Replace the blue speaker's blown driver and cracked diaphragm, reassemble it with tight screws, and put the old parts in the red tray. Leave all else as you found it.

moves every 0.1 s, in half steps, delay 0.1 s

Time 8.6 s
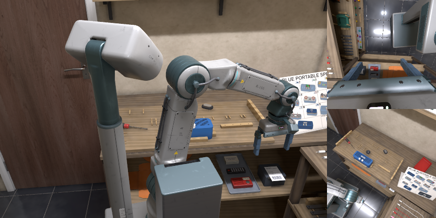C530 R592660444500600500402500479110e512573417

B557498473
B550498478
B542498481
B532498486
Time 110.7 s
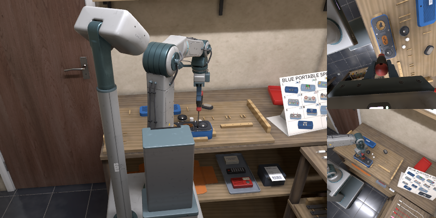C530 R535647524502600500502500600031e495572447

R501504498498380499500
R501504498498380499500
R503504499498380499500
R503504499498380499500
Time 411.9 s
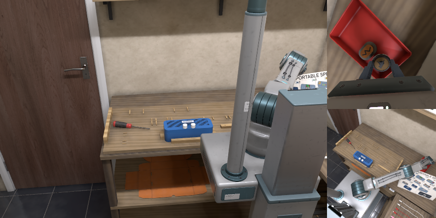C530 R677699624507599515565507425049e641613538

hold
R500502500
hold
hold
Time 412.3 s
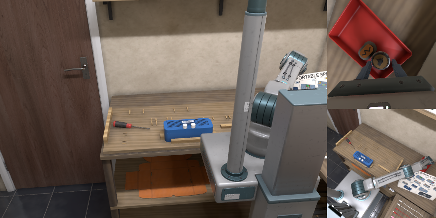C530 R677700624507599515565507425059e641613538

hold
R498470499499502502500
R497438498497504501507
R485418497494512501500
R469418496492518504524
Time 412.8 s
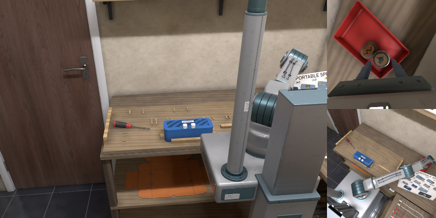C530 R677691624507599514563506423059e640606538

R455422496491520506500
R442430492491520506538
R429442490491518506500
R422452490494518505515
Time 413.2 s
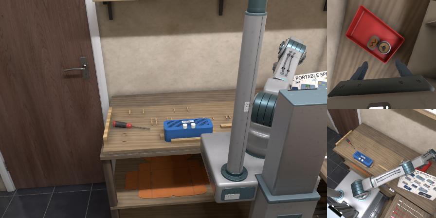C530 R668677623505600508552504415095e636597537

R414462492494518505500
R412472490494518505500
R414482492494516505500
R424490491494514505500
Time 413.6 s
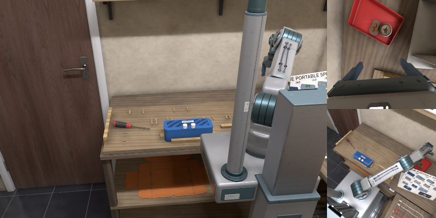C530 R650668621502600503540502408110e628586536

R452496496
R484500499
hold
hold
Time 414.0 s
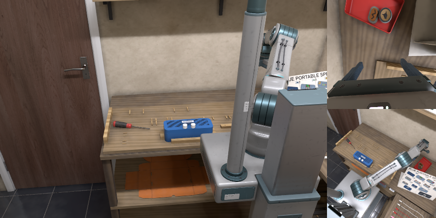C530 R639667620500600500534500406110e624582537

hold
hold
hold
hold
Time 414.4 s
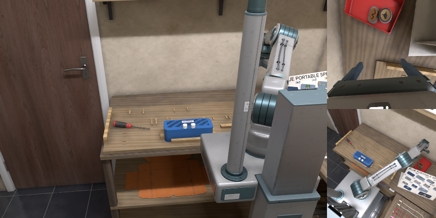C530 R639667620500600500534500406110e624582537

hold
hold
hold
hold
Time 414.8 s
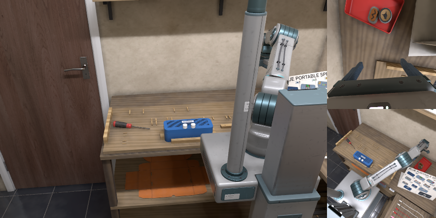C530 R639667620500600500534500406110e624582537

done
